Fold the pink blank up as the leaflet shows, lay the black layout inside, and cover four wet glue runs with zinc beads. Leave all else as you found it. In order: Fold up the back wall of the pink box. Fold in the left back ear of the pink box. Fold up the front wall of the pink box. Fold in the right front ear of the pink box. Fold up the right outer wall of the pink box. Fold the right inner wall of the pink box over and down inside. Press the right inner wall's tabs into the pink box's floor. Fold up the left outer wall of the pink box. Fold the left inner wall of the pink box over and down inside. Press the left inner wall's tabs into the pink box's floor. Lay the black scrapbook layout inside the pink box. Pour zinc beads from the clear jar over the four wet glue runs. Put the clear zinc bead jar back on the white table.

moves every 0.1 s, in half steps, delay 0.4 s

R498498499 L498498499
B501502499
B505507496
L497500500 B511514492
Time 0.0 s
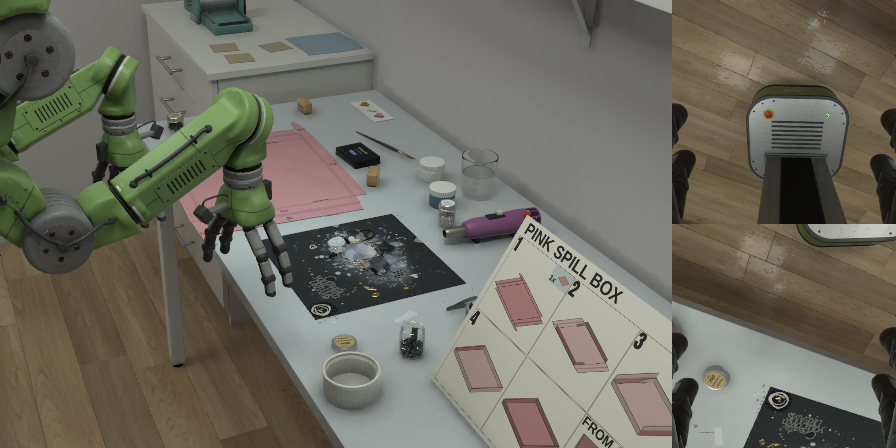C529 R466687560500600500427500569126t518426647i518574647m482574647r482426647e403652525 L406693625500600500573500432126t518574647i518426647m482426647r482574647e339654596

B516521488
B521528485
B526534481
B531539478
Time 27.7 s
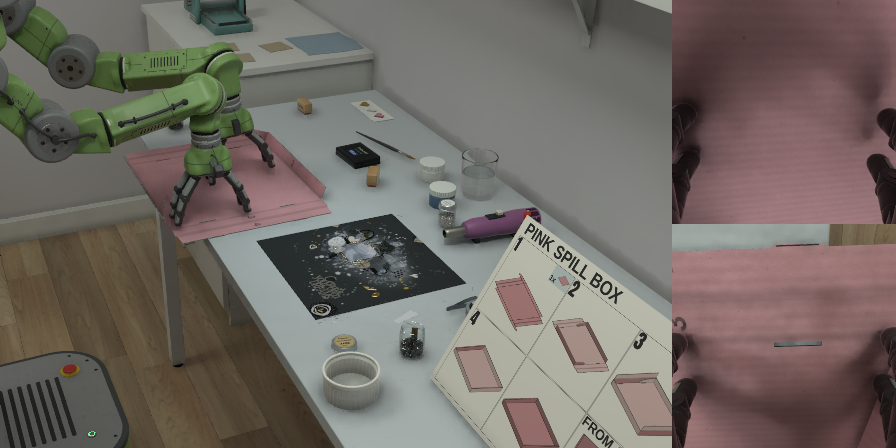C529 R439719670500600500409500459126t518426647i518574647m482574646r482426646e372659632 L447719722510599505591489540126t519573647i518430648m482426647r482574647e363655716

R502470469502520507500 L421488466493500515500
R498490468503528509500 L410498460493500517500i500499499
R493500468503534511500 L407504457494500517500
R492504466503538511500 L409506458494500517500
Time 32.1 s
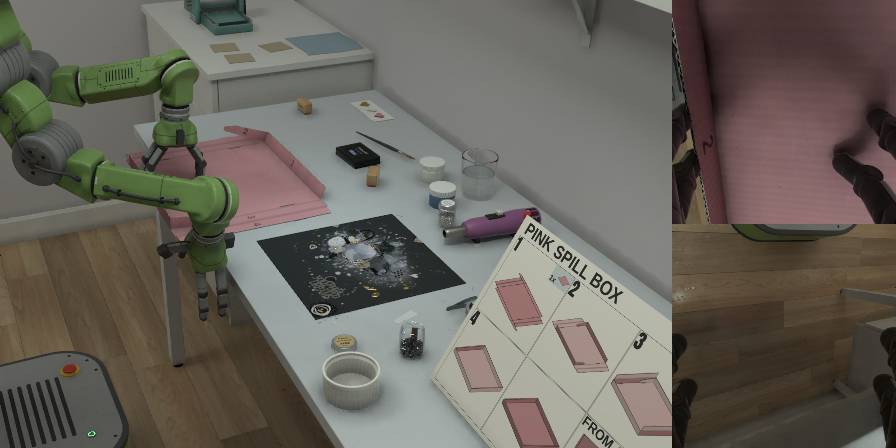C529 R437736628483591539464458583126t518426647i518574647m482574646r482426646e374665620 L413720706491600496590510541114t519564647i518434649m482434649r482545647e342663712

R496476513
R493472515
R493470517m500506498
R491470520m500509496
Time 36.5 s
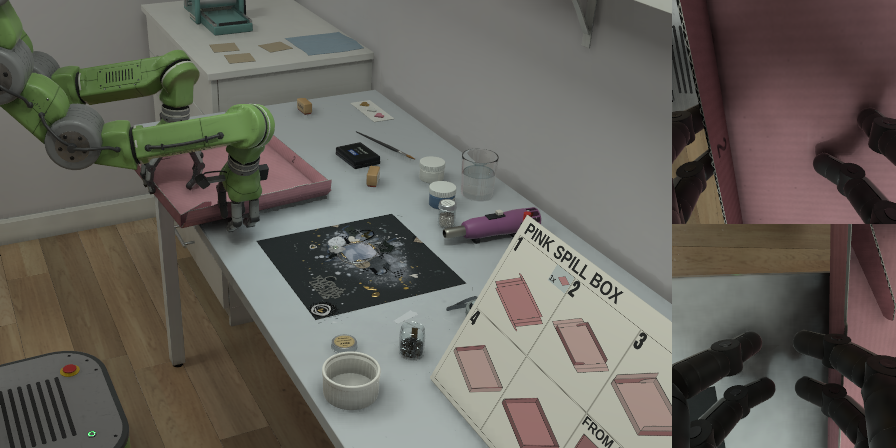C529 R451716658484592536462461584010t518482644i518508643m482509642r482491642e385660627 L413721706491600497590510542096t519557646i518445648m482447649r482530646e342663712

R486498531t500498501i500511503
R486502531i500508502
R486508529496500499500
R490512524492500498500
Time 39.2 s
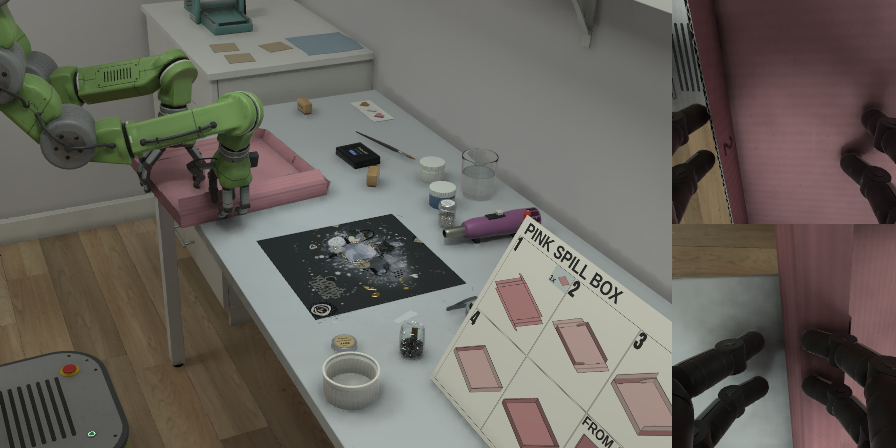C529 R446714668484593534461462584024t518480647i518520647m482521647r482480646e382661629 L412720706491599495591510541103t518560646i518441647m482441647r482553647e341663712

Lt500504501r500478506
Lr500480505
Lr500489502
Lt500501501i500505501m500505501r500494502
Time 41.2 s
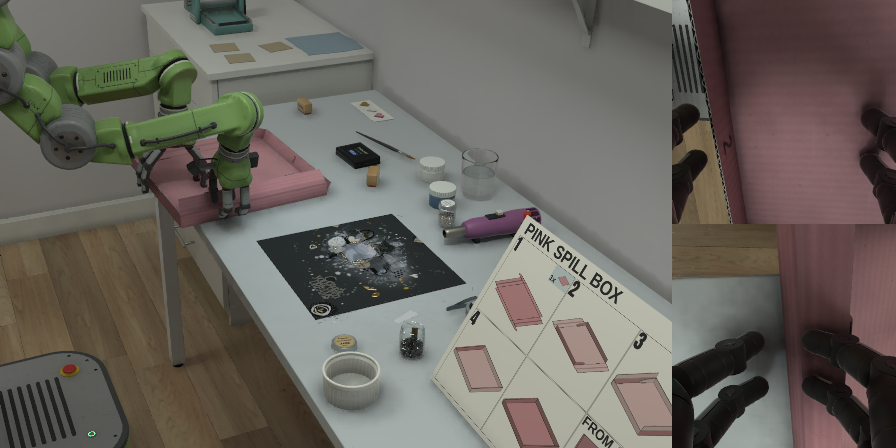C529 R446715668484593534461462584025t518480647i518520646m482521647r482480646e382661629 L413720706492600496591509541120t519570646i518434647m482435647r482565647e341664712

Lt500496501
Lt500497500r500503500
hold
Ri500510503 Lt500497501
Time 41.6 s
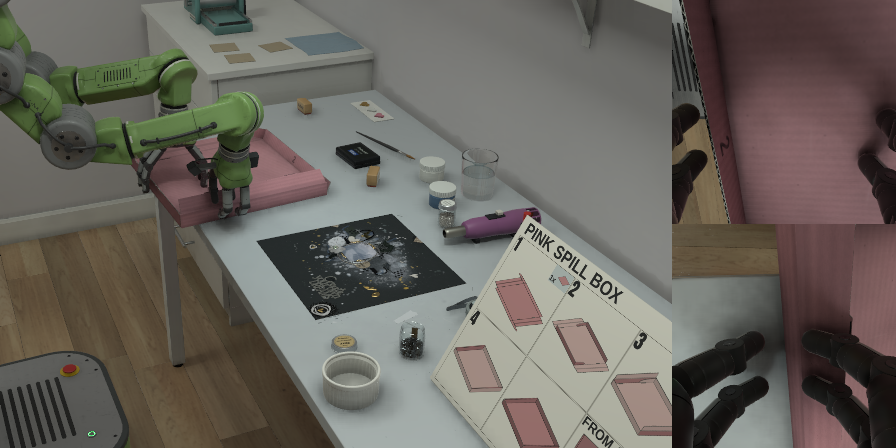C529 R446715668484593534461462584025t518480647i518520646m482521647r482480646e382661629 L413720706492600495591509541117t519568646i518434647m482435647r482564647e341664712

R497504503
R497500503 Lt500498501
R499498504 Lr500504500
R499494504 Lt500498500
R499494504 Lr500505500
hold
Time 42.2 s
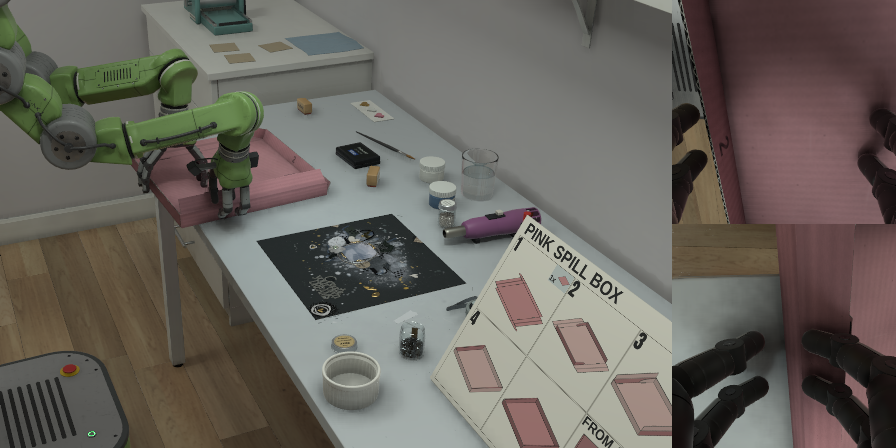C529 R446714668484593534461462584024t518480647i518520647m482521647r482480646e382661629 L413720706492600496591509541115t519566647i518434647m482435647r482564647e341664712

Lr500505500
Ri500505501 Lr500505500
hold
R504502506i500504500 Lt500495500i500505500m500505500r500496500
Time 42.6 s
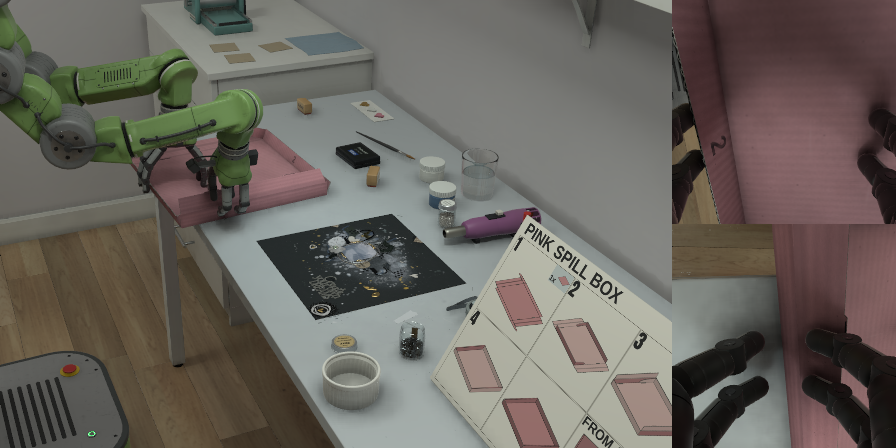C529 R446713668484593534461462584028t518480647i518524648m482521647r482480646e382661629 L413720706492600495591509541115t519565646i518434647m482435647r482564647e341664712

R511502510500496500500i500503500 Li500510500m500510500r500491500
R518502514500492500500i500502500 Li500499500r500490500
R520504517500492500500i500501500 Lt500496501m500498500r500493501
R515504513498494499500 Lt500496501r500492501
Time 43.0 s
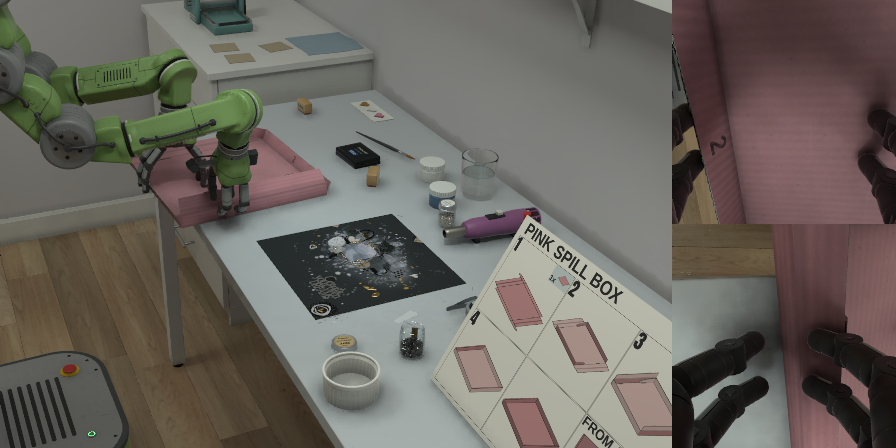C529 R447713669484593534461462584028t518480647i518524648m482521647r482480646e382661629 L413720706492600495591509541112t519564646i518435647m482437647r482564646e341664712

Ri500501501 Lt500496501r500492501
R499500502501500498500 Lt500496501
Ri500501501 Lt500496501
hold
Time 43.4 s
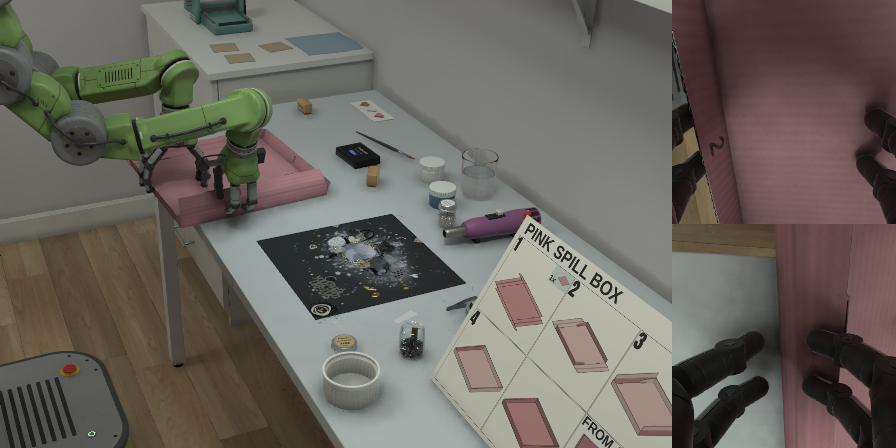C529 R450714671482593533457462582027t518480647i518522647m482521647r482480646e387659631 L413720706492600496591509541112t519562646i518434647m482437647r482562645e342663712

Ri500501501
hold
Lr500492501
Ri500501500
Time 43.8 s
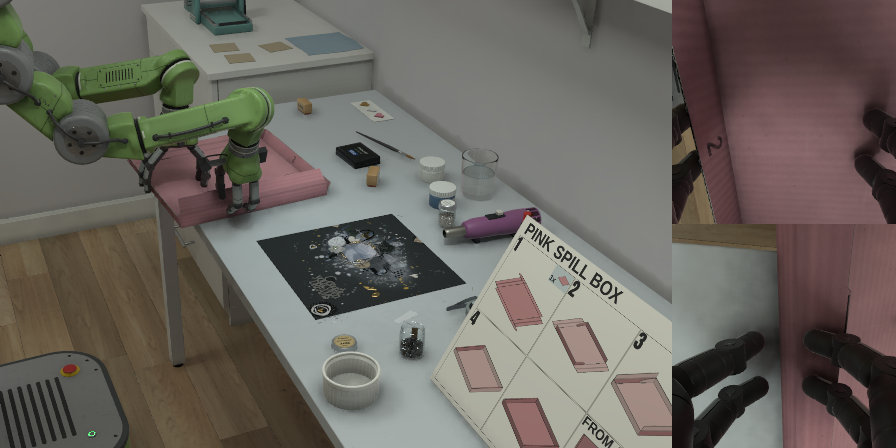C529 R450714671482593533456462582026t518480647i518521647m482521647r482480646e387660631 L413720706492600496591509541112t518561646i518433647m482436647r482561645e342663712

Lt500499501i500503501m500504501r500493502
Lt500494502i500509502m500510502r500488502
Lt500490502i500515503m500515502r500483502
Lm500514502r500482502
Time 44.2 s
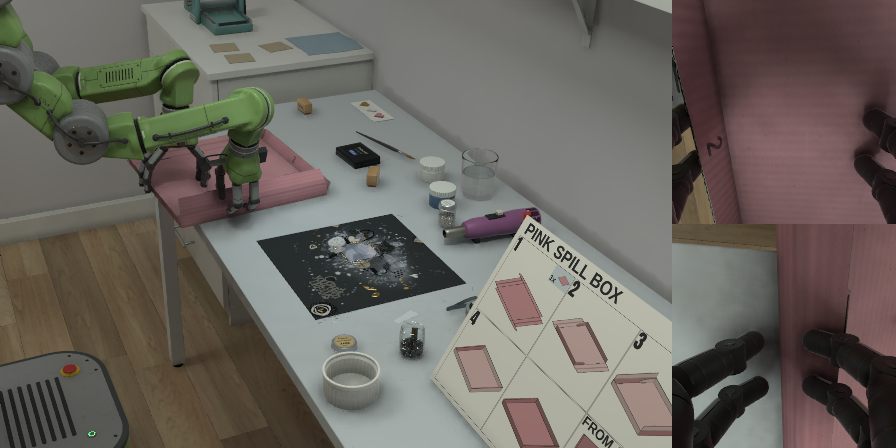C529 R450714671482593533456462582025t518480647i518521647m482521647r482480646e387660631 L413720706492600496591509541112t518561646i518433647m482436647r482560645e342663712

Lt500489502i500512502m500512501r500484502
Li500510501m500510501r500486502
hold
R499502504
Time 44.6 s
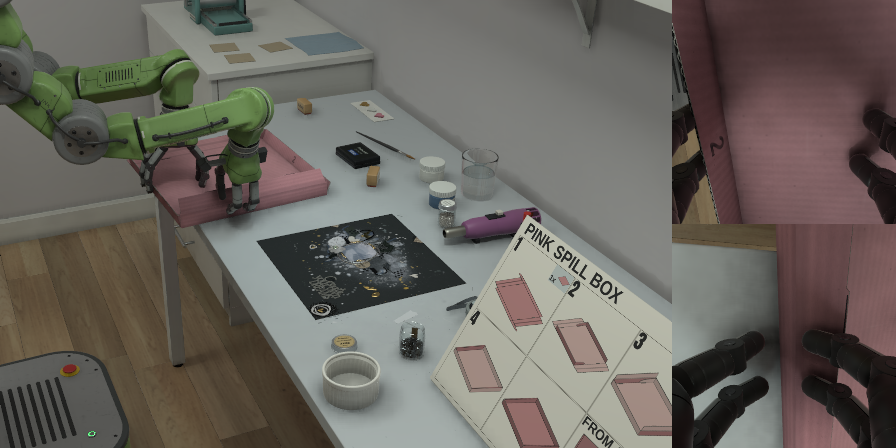C529 R450714671482593533456462582025t518480647i518520646m482520646r482480646e387660631 L413720706492600496591509541104t518561646i518440648m482443648r482554646e342663712

R499504502
R499508502
R500510500i500502501
R501512498
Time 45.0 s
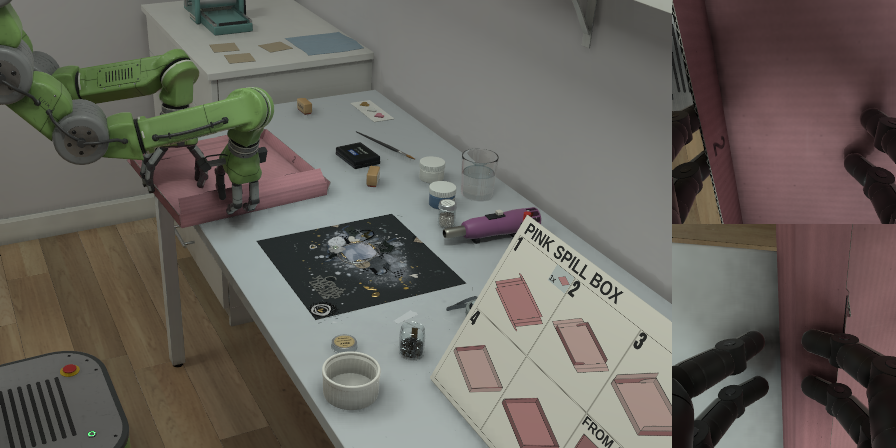C529 R450714671482593533456462582024t518480647i518520646m482520646r482480646e387660631 L413720706492600496591509541101t518559647i518442648m482444648r482554646e342663712

R501512496m500501501
R501508496
R501506496
Rm500501501 Lt500489500i500511500m500512500r500484500
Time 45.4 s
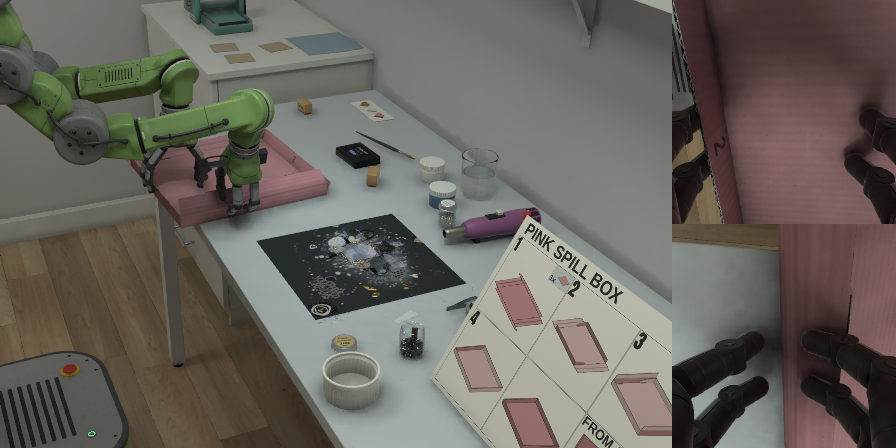C529 R451715671482592534456462582024t518480647i518520646m482520646r482480646e387660631 L413720706492600496591509541100t518559647i518442648m482445648r482554646e342663712

Ri500502501
Ri500501501
hold
R497500503 Li500507500m500507500r500495501
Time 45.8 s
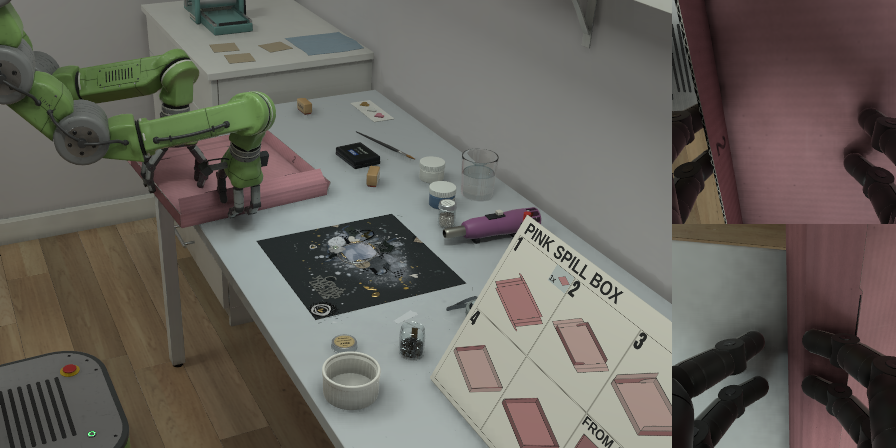C529 R451715670482592534456462581025t518480647i518521647m482521647r482480646e388660631 L413720706492600496591509541098t518558647i518444648m482446648r482553646e342663712

R496494507m500499500 Lt500495501i500502500m500502500r500504501
R494488511 Lt500500501i500498499m500496499r500513501
R493482515i500502501 Lt500502501i500496499m500494499r500516501
R493486515m500501500 Li500496499m500493499r500519500
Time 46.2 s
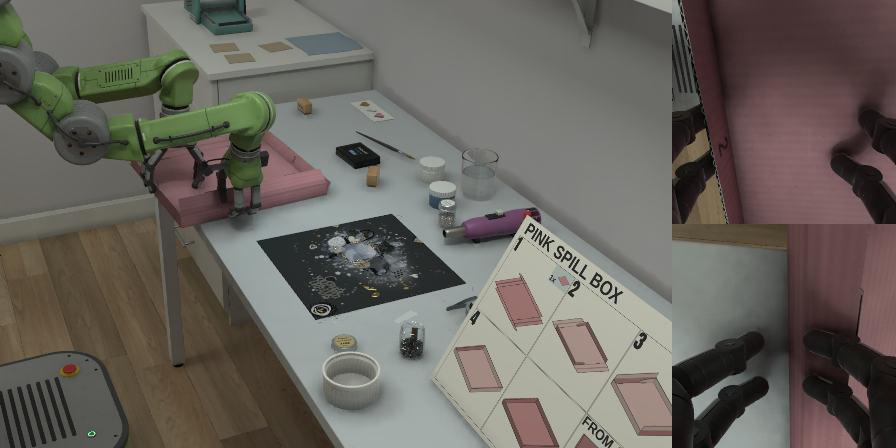C529 R451715670482592534457462582025t518480647i518521647m482521647r482480646e387660631 L413720706491600496591510541096t518557646i518445648m482448648r482543646e342663712

R495496509 Li500497499r500521499
R498506506i500503500 Lm500498500r500523499
R501512504m500502500 Lr500525498
R501516503i500503500 Lm500501500r500527497
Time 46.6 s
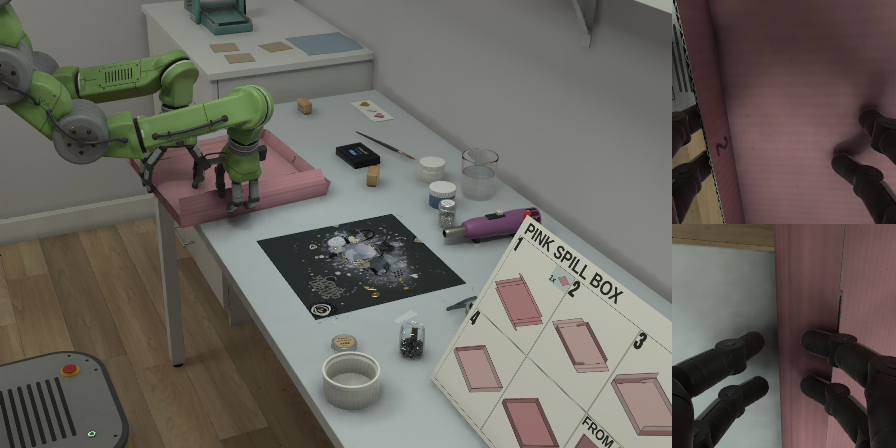C529 R450712672483593533456462582023t518480647i518519647m482519647r482480646e387659631 L413720706491600496591510541102t518559646i518441647m482442647r482545646e342663712

R503518499 Li500501500r500529496
R503516497 Lr500531495
R504512495i500502501 Lt500498500i500502501r500531495
R503510497 Lr500528495
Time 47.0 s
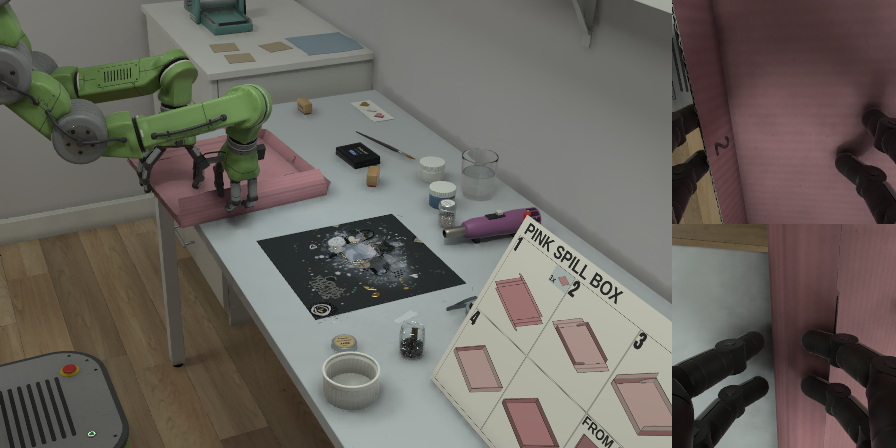C529 R449714672482593533456462582025t518480647i518520646m482520646r482480646e387660631 L412720706491600495591510541106t518561646i518439646m482440647r482548647e342663712

R503508499
Lt500499501i500504501r500489503
Rm500501501 Lt500495501i500507501m500506501r500486505
Lt500491502i500512502m500512502r500481507
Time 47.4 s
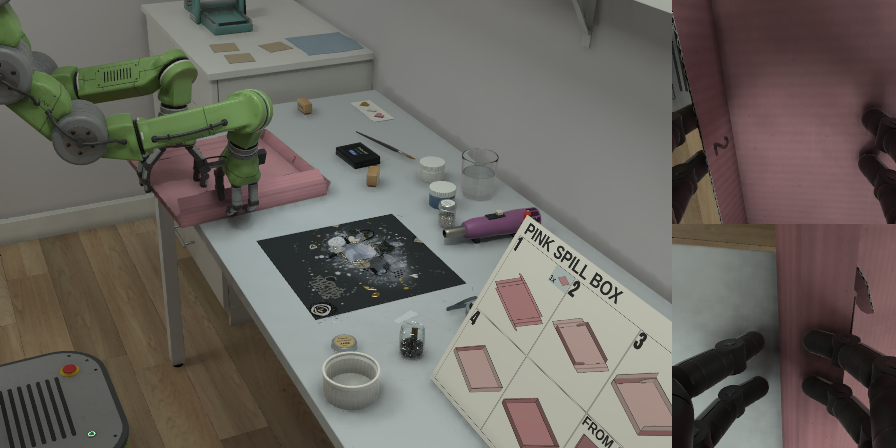C529 R450715671482593534456462582025t518480647i518521646m482521646r482480646e387660631 L413720706491600496591510541106t518560646i518438646m482440646r482577643e342663712

Lt500488502i500517502m500516502r500482505
hold
Ri500501501
Lt500489501
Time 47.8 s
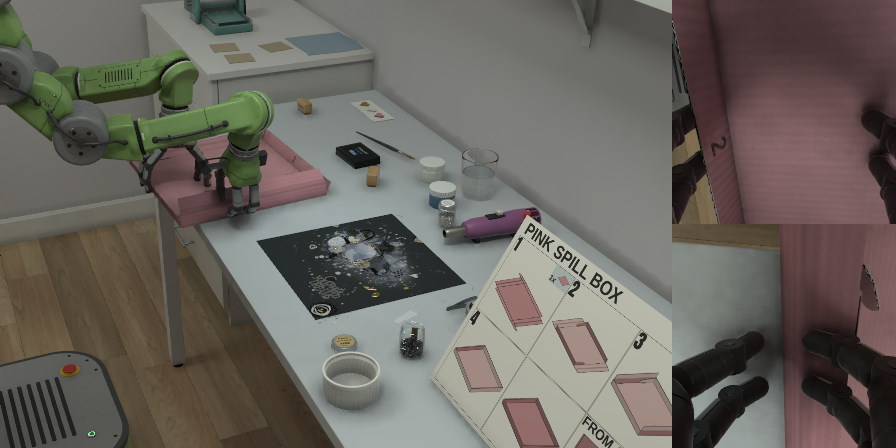C529 R450715671482593534456462582025t518480647i518521646m482520647r482480646e387660631 L413720706491600496591509541103t518559646i518440646m482442647r482571645e342663712

hold
R499502504
R496500507
R494500511
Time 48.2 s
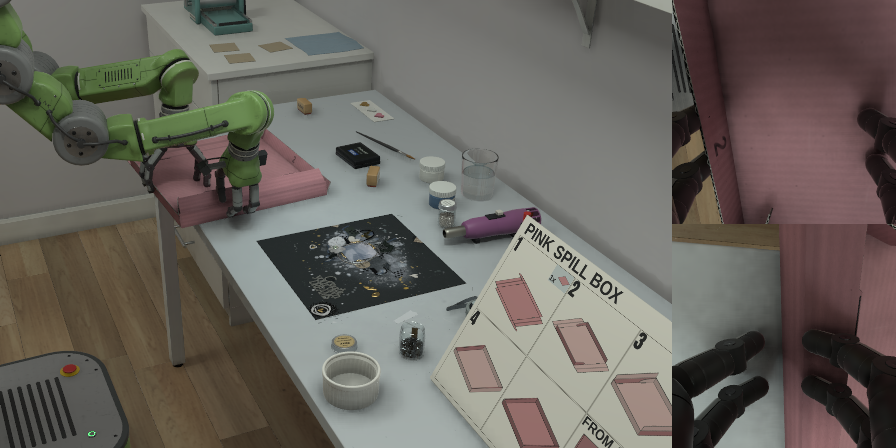C529 R450715671482593534456462582025t518480647i518520647m482520647r482480646e387660631 L413720706492600496591509541098t518557646i518443647m482445647r482570646e342663712

R494500513
R494502513i500505501 Lt500494501i500510501m500510500r500486504
R494506513i500506502m500505501 Lm500508501r500487504
R495508509i500508502m500507502 Lt500495501i500508502r500488504
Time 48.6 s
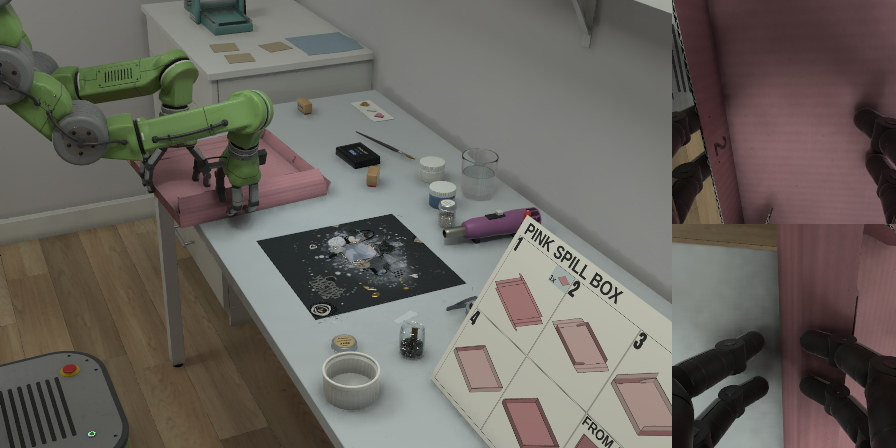C529 R450715672483593533456462582022t518480647i518518646m482518646r482480646e387660631 L413720706492600496591509541096t518555646i518443647m482445647r482570646e342663712

R496512507i500509503m500509502 Li500507501m500507500r500488503
R499512504i500511503m500510503 Lt500495501m500506500
R501512498i500511503m500510503 Lt500493501i500510501m500509501r500486504
R502512494i500511503m500510503 Li500511501m500510501r500485504
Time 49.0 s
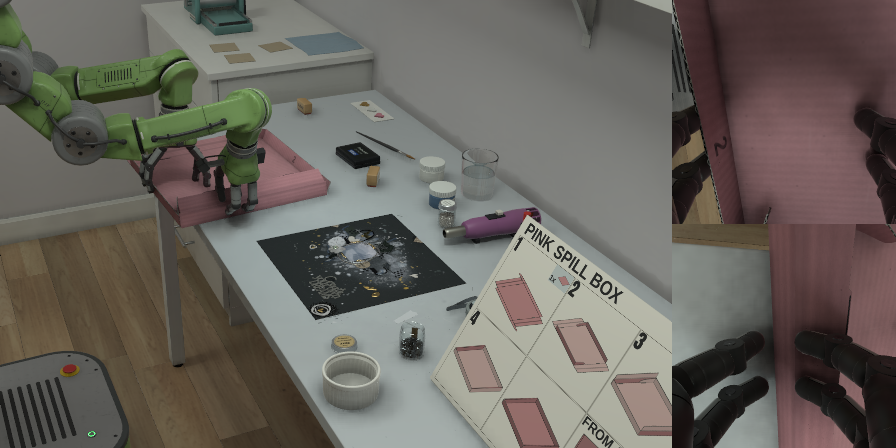C529 R449715673483593533456462582020t518480647i518515645m482515645r482480646e386660632 L413720706492600496591509541097t518555647i518443647m482445647r482571646e342663712

R502510494 Li500510501r500486504
R501508496i500508503m500507502 Lm500509501
R501504498
R500502500i500505502
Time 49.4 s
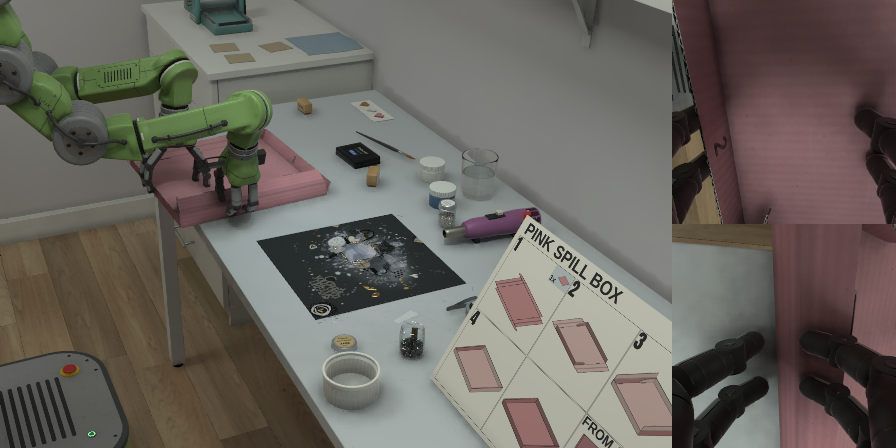C529 R450716672483592534456462581025t518480647i518520646m482520646r482480646e387660631 L413720706492600496591509541097t518555647i518442647m482445647r482570646e342663712

R499500504m500503501
R499500504i500503501
Ri500503501m500502501
Ri500503501m500502501
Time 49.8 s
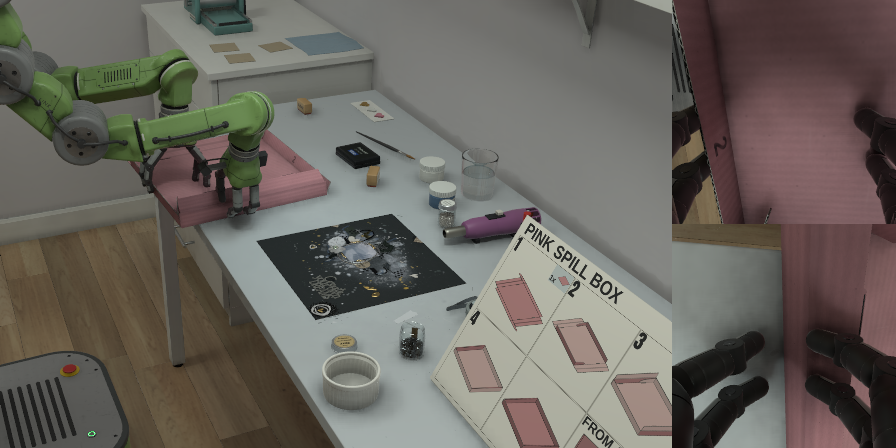C529 R450716671482593534456462582028t518480647i518523648m482524647r482480646e387660631 L413720706492600496591509541097t518555647i518442647m482445647r482570646e341664712

Ri500502501m500501501
Rm500501500
Ri500502500m500501500
Ri500502500m500501500
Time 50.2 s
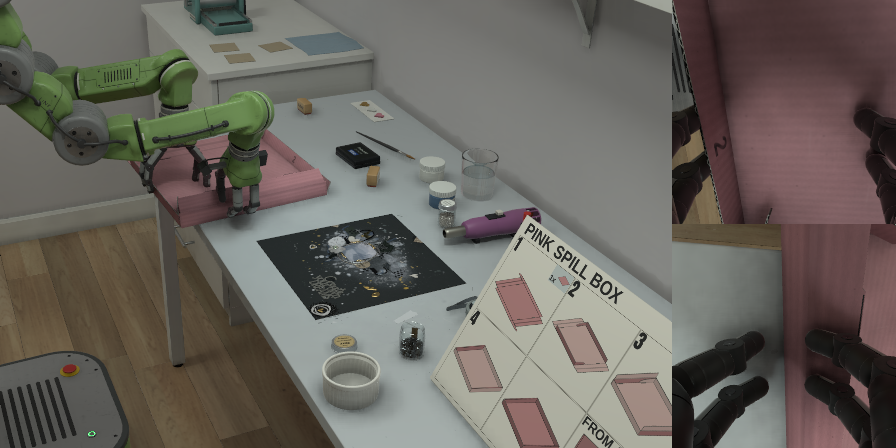C529 R450715671483593533456462582027t518480647i518523648m482523647r482480646e387660631 L413720706492600496591509541096t518555647i518442647m482445647r482570646e341664712

Ri500501500m500501500
Rm500501500
R500504500m500500501
R502506494m500499500
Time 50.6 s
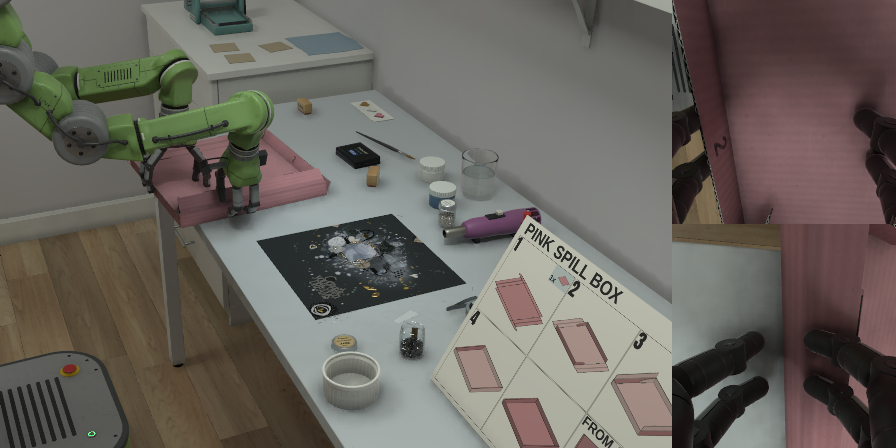C529 R450715671483593533456462582026t518480647i518522647m482522647r482480646e387660631 L413720706492600496591509541096t518555647i518442647m482445647r482570646e342664712

R505508491i500501500
R506510489
R506510489i500498500
R506512489i500496499m500496499
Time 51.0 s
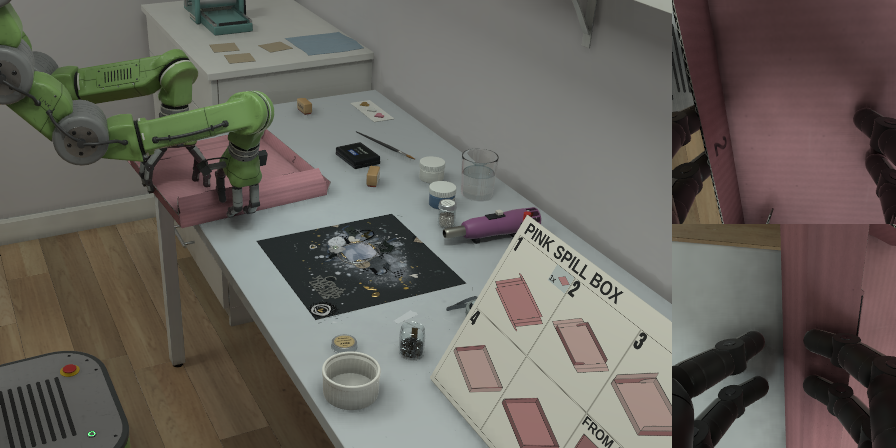C529 R451715671483593534456462582027t518480647i518522647m482522647r482480646e387660631 L413720706492600496591509541096t518555647i518443647m482445647r482570646e342663712

R505506491m500496499 Lt500495500i500507501m500506500r500488503
R506494496i500498500 Lt500497500i500504501m500504500r500490503
R503486499 Lt500498500i500503500m500502500r500492502
R500484500m500501500 Lt500500501i500501500m500501500r500494502
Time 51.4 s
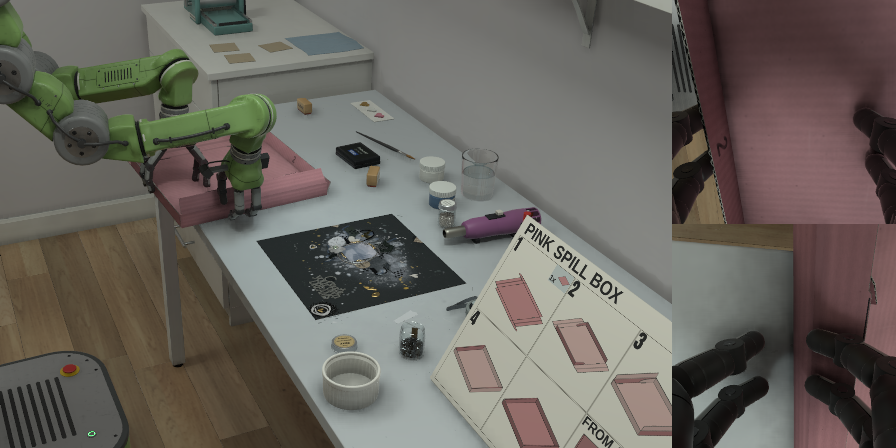C529 R452717668482592534456462582025t518480647i518521647m482520647r482480646e388660630 L413720706492600496591509541093t518554647i518445647m482447648r482569646e342663712

R499484502 Lt500501500i500499500m500499500r500495502
R499486502i500501500 Lt500502500m500498500r500496502
R499490502 Li500499500r500497501
Lt500502500m500499500
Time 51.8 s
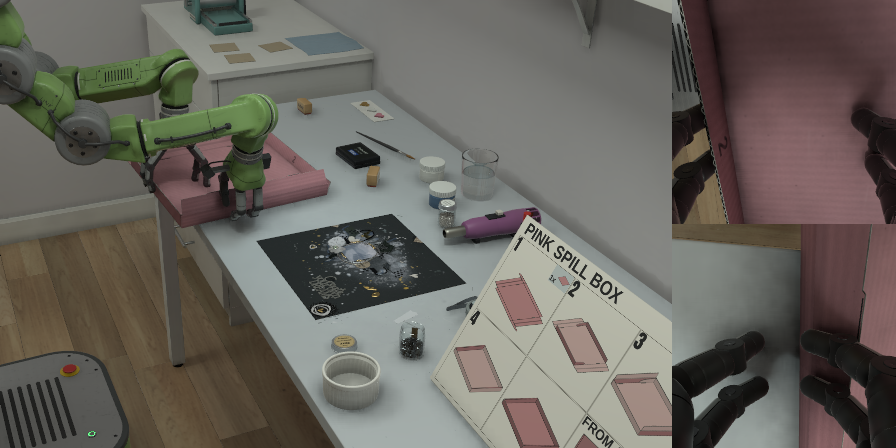C529 R452715667482593533456462582023t518480647i518519647m482519646r482480646e388659630 L413720706492600496591509541093t518553647i518444647m482447647r482570646e342663712

Lt500500501i500502500m500502500r500494502
Lt500499501i500505501m500505500r500492503
Ri500501500 Lt500497501i500508501m500508500r500489503
Lt500495501i500510502m500509501r500487504
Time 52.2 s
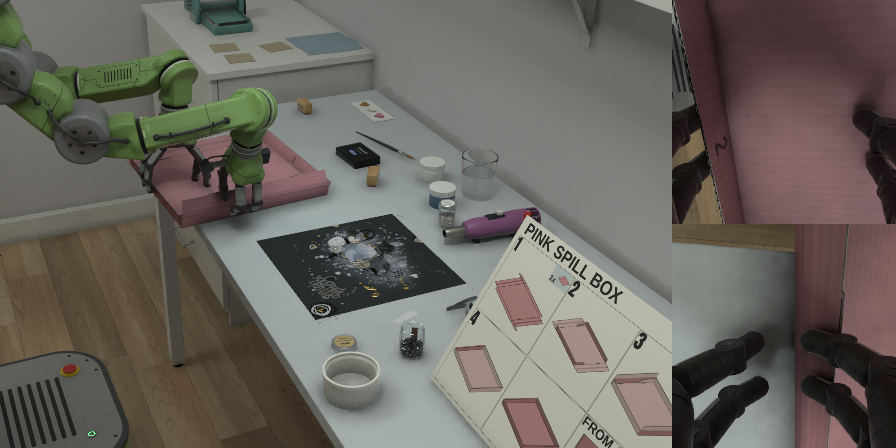C529 R452712667483593533456462582024t518480647i518519647m482520646r482480646e388659630 L413720706492600496591509541097t518554646i518441647m482444647r482570646e341664712

Li500510501m500509501
R501502504i500502500 Li500508501
Rm500501501 Lt500497500i500506500m500505500r500489503
Lt500498500i500504500m500503500r500490502
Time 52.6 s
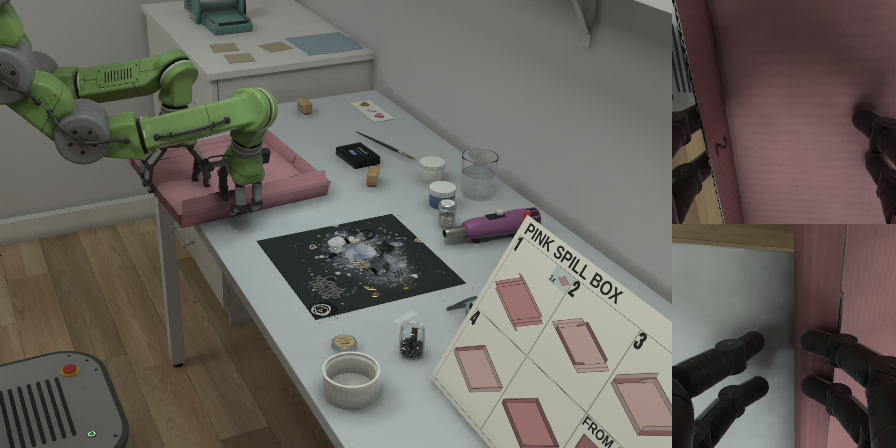C529 R452712667483593533456462582024t518480647i518519646m482520646r482480646e388659630 L413720706492600496591509541094t518554647i518444647m482446647r482570646e342663712

R499500502 Lt500499500i500502500m500501500r500492502
Lt500500501i500501500m500500501r500494502
Ri500501501 Li500502500m500502500r500493502
R499498502 Lt500495501i500508501m500508501r500487504
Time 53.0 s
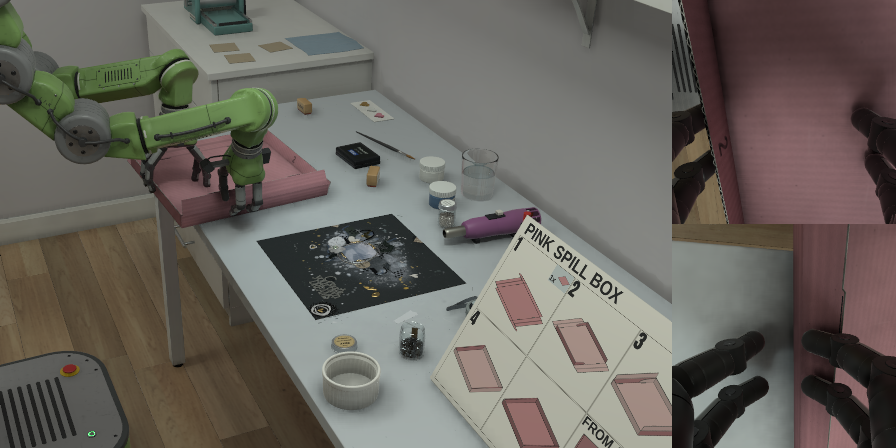C529 R452713668482593533456462582025t518480647i518520646m482520647r482480646e388659630 L413720706492600496591509541092t518553647i518445647m482447647r482570646e342663712

R499496502 Lt500493500i500512501m500511500r500484504
R499494504 Lt500492500i500513501m500512500r500483504
R496496507m500500499
R496498507 Lr500482504
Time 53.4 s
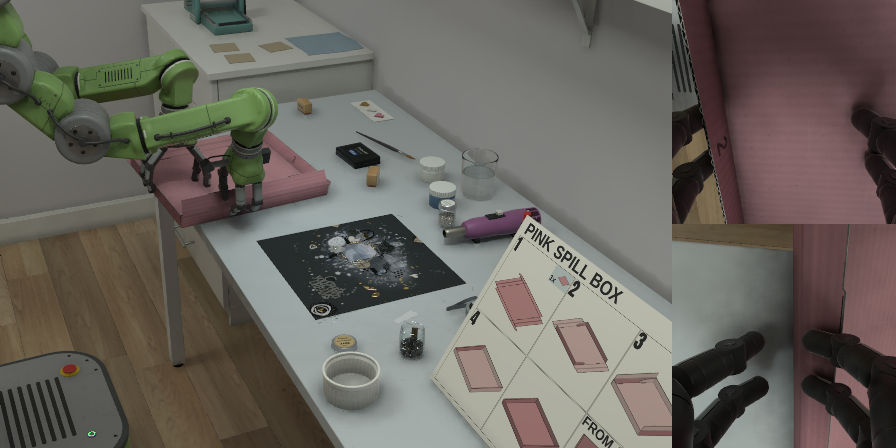C529 R452712668482593533456462582025t518480647i518521647m482521647r482480646e388659630 L413720706492600496591509541093t518553647i518444647m482447647r482569646e342663712

R495500509i500501500
R494502511i500501500
R494504513i500501500
R494506513
